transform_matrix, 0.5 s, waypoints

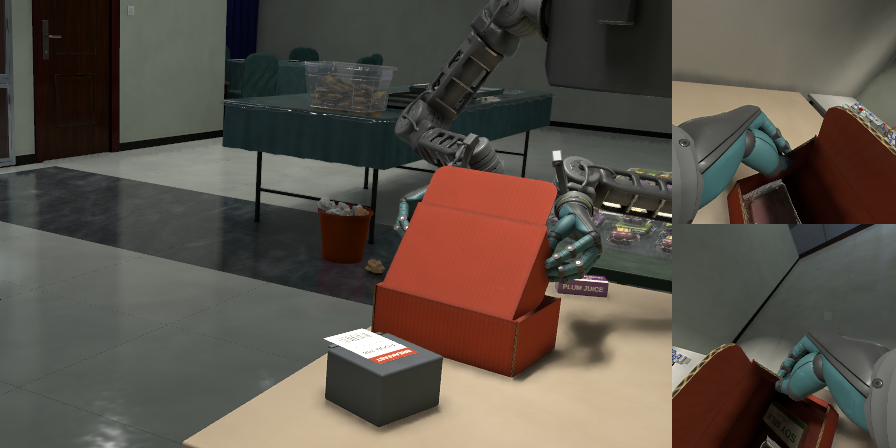R 525 -133 959, 71 48 -52, 42 -88 -23, 0, tips 15 41 124, 20 55 124, 5 57 124, -12 55 122. L 507 107 959, 83 -23 -51, -19 -97 14, 0, tips 15 -39 124, 21 -51 126, 4 -53 125, -13 -52 122. Base. Camera 1759 680 1312, -76 -61 -23, -64 77 6
right matrix: 0.563 0.424 0.710 0.525 0.060 -0.877 0.476 -0.133 0.824 -0.226 -0.519 0.959; gripper: 0.000; thumb: 0.015 0.041 0.124; index: 0.020 0.055 0.124; middle: 0.005 0.057 0.124; ring: -0.012 0.055 0.122
left matrix: 0.529 -0.190 0.827 0.507 0.019 -0.972 -0.235 0.107 0.849 0.140 -0.510 0.959; gripper: 0.000; thumb: 0.015 -0.039 0.124; index: 0.021 -0.051 0.126; middle: 0.004 -0.053 0.125; ring: -0.013 -0.052 0.122
base: 0.000 0.000 0.000

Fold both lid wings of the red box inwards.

right matrix: 0.572 0.429 0.699 0.524 0.057 -0.871 0.488 -0.133 0.819 -0.239 -0.522 0.958; gripper: 0.054; thumb: 0.015 0.007 0.124; index: 0.020 0.090 0.125; middle: 0.004 0.085 0.125; ring: -0.012 0.086 0.122
left matrix: 0.535 -0.192 0.823 0.507 0.019 -0.971 -0.239 0.107 0.845 0.144 -0.516 0.958; thumb: 0.020 -0.076 0.103; index: 0.018 -0.029 0.115; middle: 0.005 -0.043 0.120; ring: -0.012 -0.046 0.119
base: 0.001 0.000 0.000
